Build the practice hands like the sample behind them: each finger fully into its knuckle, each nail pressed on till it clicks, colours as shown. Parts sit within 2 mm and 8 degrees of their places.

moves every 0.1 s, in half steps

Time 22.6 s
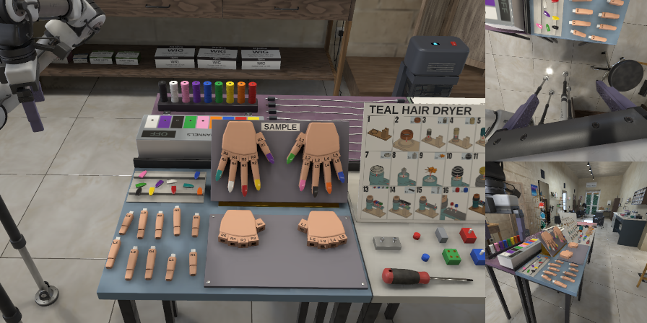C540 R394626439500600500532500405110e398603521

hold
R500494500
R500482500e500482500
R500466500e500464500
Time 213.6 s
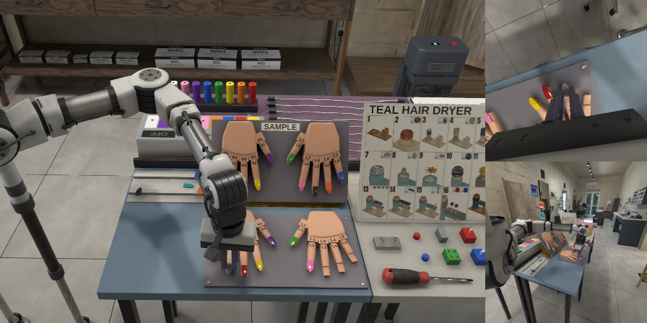C540 R496696394502600499401502511013e449630471

hold
R498518501
R497512502501502504500
R497506502
R497502502501502502510
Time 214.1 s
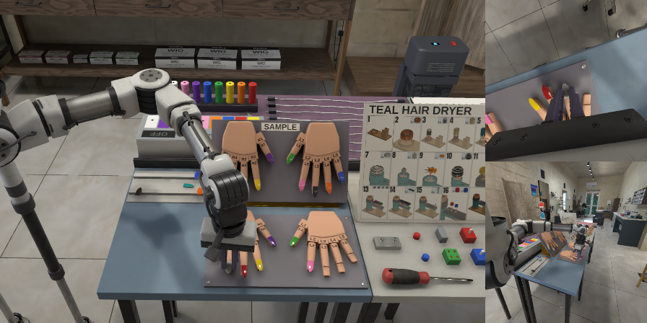C540 R496696394500600499401501511012e449630471

R497502502500500500507
R500502503500500500500
hold
hold
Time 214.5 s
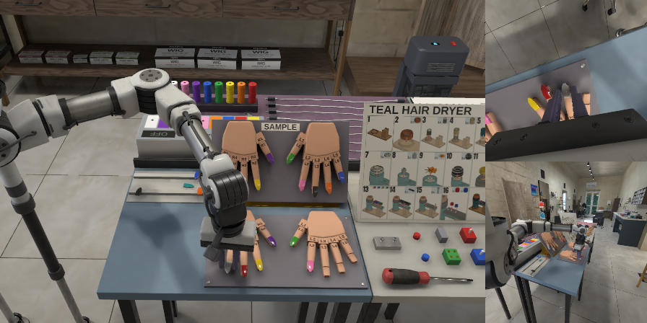C540 R496696394501600499401501512019e449630471

hold
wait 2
R500486500500500500506
R496472505
R487464525500492500500
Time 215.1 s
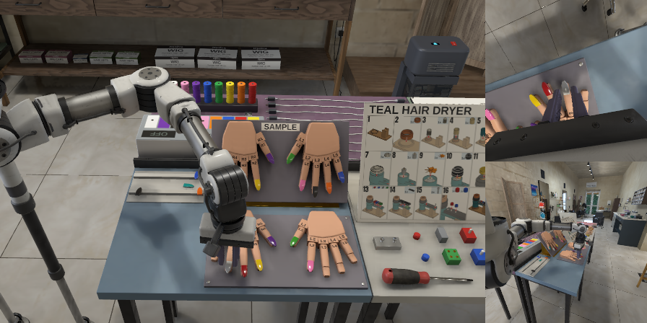C540 R496692395500600499401501511019e449629472

R477464551500478500500e468476547
R466474580500454500500e450474569
R456486600500434500493e436480580
R452496611501422502500e422490589
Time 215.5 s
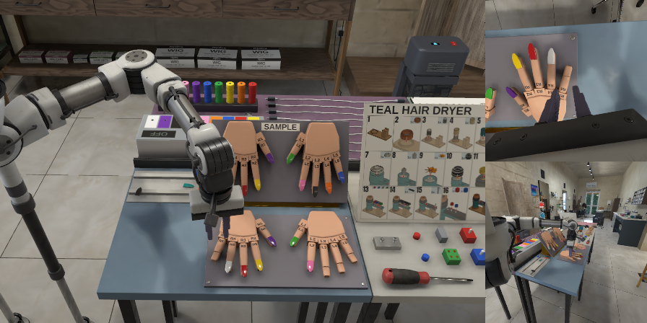C540 R488688412501600499403501476025e439624485

R451500612501418502500e417492582
R451500612501418502500e411490577
R449500611501418502500e406490571
R451500612500418500500e399492566
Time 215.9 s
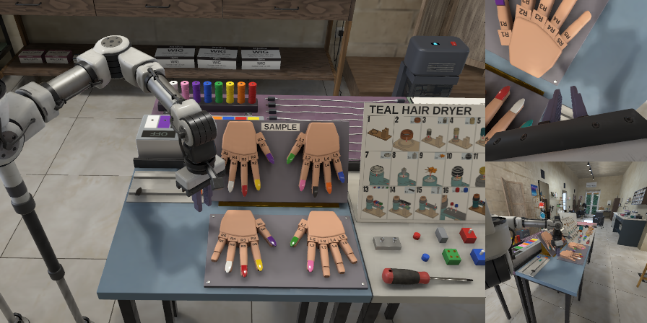C540 R478688435501600500432500426018e421623501

R451502612500420500500e396494558
R451502609500422503500e394490550
R452506604500428503500e403496538
R462514585501450502500e423502527
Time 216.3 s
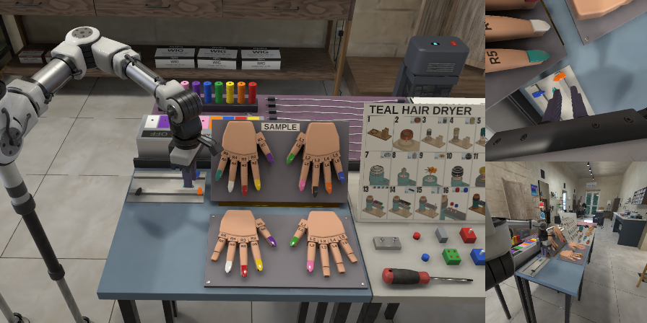C540 R468688457500600499479499402018e400621511

R472522562500472500500e441506518
R486524534
R494518515
R500508503501500502500
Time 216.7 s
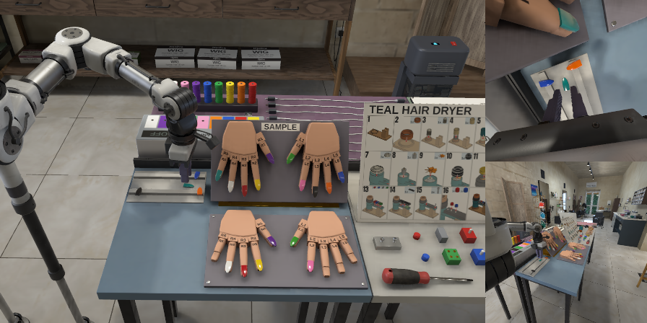C540 R465693463500600499486499401018e391623514

hold
hold
hold
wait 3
R500508500499502498500
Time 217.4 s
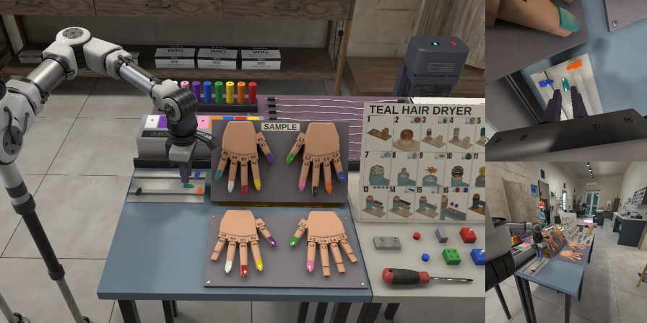C540 R465693463500600499486499401018e392623514

R500516500500504497500
R500524500
R500526500
R500524500
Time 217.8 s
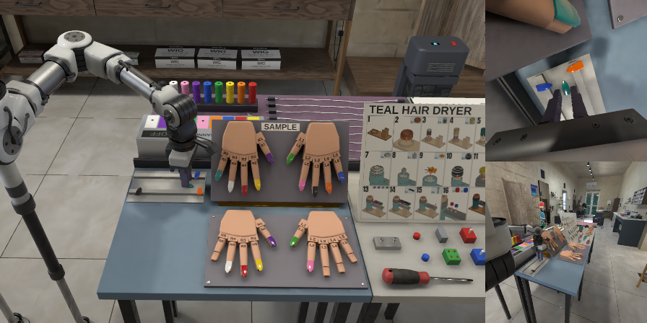C540 R465698463501600500485500401018e392626514

R500518500
R500510500
R500506500
hold
